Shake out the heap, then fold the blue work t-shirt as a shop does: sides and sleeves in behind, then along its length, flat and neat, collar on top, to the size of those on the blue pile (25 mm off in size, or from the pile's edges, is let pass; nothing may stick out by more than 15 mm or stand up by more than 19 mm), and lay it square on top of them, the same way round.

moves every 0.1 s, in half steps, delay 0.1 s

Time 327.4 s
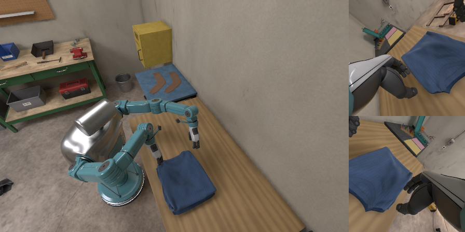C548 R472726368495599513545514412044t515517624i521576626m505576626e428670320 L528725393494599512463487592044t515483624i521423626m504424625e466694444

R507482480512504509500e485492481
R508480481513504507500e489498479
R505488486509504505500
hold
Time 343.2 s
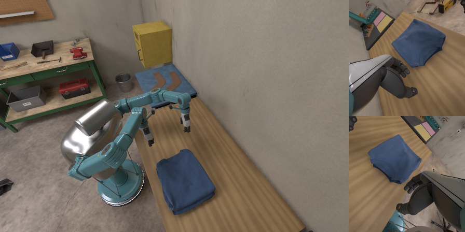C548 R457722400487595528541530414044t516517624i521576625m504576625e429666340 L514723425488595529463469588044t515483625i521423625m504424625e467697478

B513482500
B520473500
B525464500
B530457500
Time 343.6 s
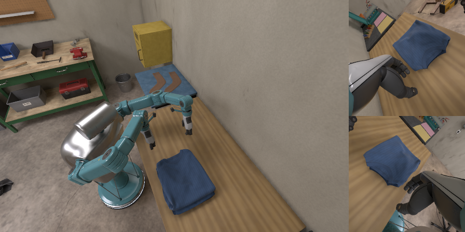C548 R461722390487595527541530414044t516517624i521576625m504576625e435666328 L519722415488595528463469588044t515483625i521423625m504424625e472697465

B534453500
B536450500
B537448499
B537448499
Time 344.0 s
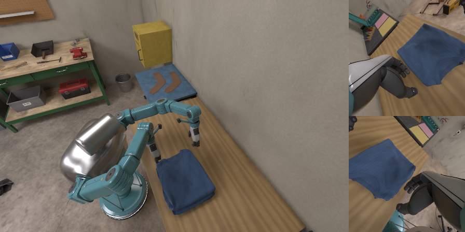C548 R472722366487595527541530414044t516517624i521576625m504576625e446666303 L529723390488595529463469588044t515483625i521423625m504424625e483697440

B536451500
B533455500
B528461500
B523467500
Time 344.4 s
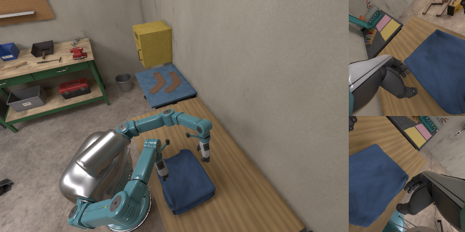C548 R483722341487595528541531414044t516517624i521576625m504576625e456666279 L540723366488595529463469588044t515483625i521423625m504424625e494697417

B518475500
B512484500
hold
hold
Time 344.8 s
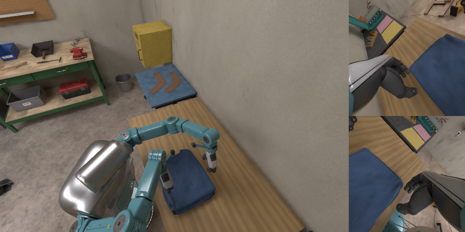C548 R487722330487595528541531414044t516517624i521576625m504576625e460666271 L545723355488595529463469588044t515483625i521423625m504424625e497697408

hold
hold
hold
hold
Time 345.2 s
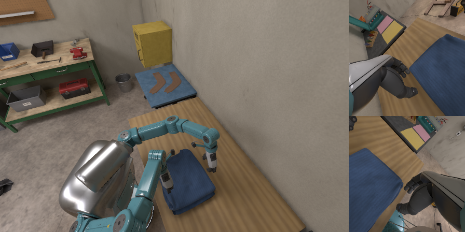C548 R487722331487595528541530414044t516517624i521576625m504576625e460666271 L545722355488595529463469588044t515483625i521423625m504424625e497697409

hold
R508520484499500498500 L508520484499500498500
R518540468496502498500 L514540466496500498500
R522548460 L518550458496500498500
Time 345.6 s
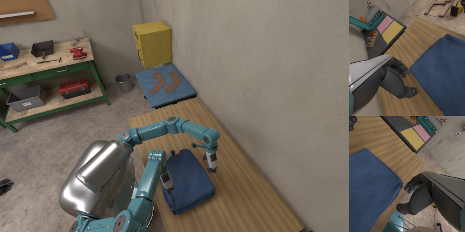C548 R488723330487595527541530414044t516517624i521576625m504576625e460666270 L545724354488595528463470588044t515483625i521423625m504424625e497698408

R522546460496502498500 L517548459496500498500
R521546461496502498500 L518548461496500498500
R522546463496502498500 L517550459494500499500
R521548461496500498500 L517550459493500498500
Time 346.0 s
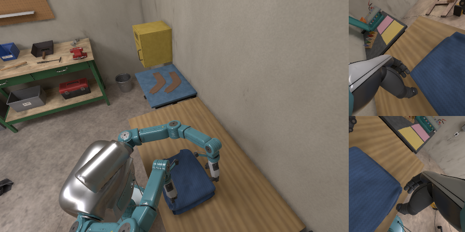C548 R492734321489596525540527412044t516517624i521576625m504576625e462671265 L549734345489596526463472589044t515483625i521423625m504424625e499703402

R521548461495500496500 L518548461495500496500
R521546461495502496500 L518546461495500496500
R521546461496502498500e504514482 L518548458
R521548461496502498500 L518548461496500498500
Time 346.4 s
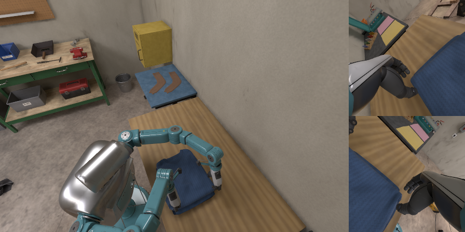C548 R497745312491597521539523411044t516517624i521576625m504576625e465676259 L553746336491597521462477590044t515483625i521423625m504424625e501709394

R522546463496502498500 L517548459496500498500
R522546463496502498500 L518548461495500496500
R520544464496502498500 L516546462495500496500
R512528476 L510528477
